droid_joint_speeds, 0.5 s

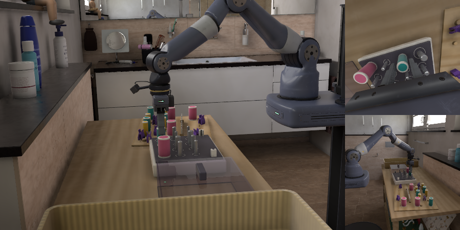R joints -19 62 59 0 59 19, 613 189 890, 1 0 -100, 0 -100 0, 38. Torso joints 555. Base. Camera 703 1532 1256, -9 -97 -23, -99 10 -3

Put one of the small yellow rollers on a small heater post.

[0.06, -0.20, 0.02, 0.00, 0.18, -0.06, 0.65, 0.000, 0.000, 0.000, 0.000]
